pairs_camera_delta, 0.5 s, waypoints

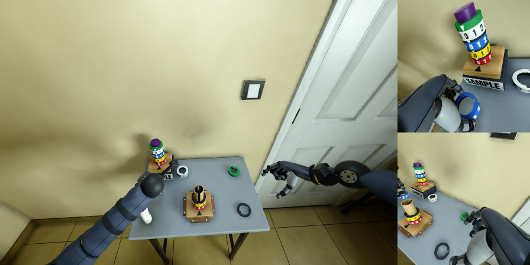R 266 186 554, -48 75 46, -26 -62 74, 51, tips 15 2 124, 15 91 126, 6 44 75, -10 41 66, -22 39 59. L -191 242 670, 10 68 72, 75 42 -51, 35, tips 15 -12 124, 15 -81 126, 6 -45 63, -10 -41 56, -22 -41 51. Base. Camera 685, 0 -77 -64

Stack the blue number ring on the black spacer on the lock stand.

R: position x=+0 y=+0 z=+0 grip=-1 thumb thumb_x=+0 thumb_y=+0 thumb_z=+0 index index_x=+0 index_y=-1 index_z=+0 middle middle_x=+0 middle_y=+0 middle_z=+0 ring ring_x=+0 ring_y=+0 ring_z=-1 little little_x=+0 little_y=+0 little_z=+0 | L: position x=+28 y=-14 z=-21 rotation rx=-0.5 ry=+16.2 rz=+14.3 grip=-15 thumb thumb_x=+1 thumb_y=-13 thumb_z=-1 index index_x=+1 index_y=+12 index_z=-1 middle middle_x=+0 middle_y=+0 middle_z=+0 ring ring_x=+0 ring_y=-2 ring_z=-1 little little_x=+0 little_y=+0 little_z=+0 | base forward=+0 left=+0 turn_left=+0.0
